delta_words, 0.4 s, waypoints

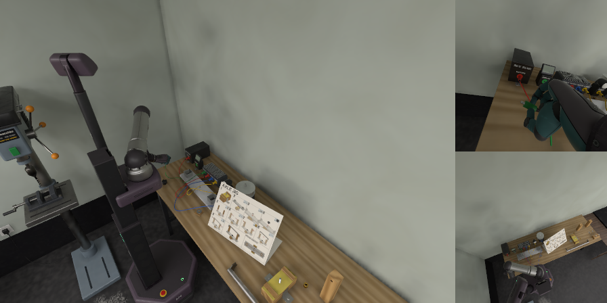R -524 1131 1495, 11 91 40, 93 -24 29, 1, tips 18 35 105, 19 57 108, 7 45 63, -10 42 56, -22 41 51. Base. Camera 1229, -2 57 82, 100 3 0

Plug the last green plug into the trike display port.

R right 138 down 21 away 7 tipaway 1 cw 31 tipright 2 close 1t502520488i505479485m500500500r500500500l500500500 B500500500
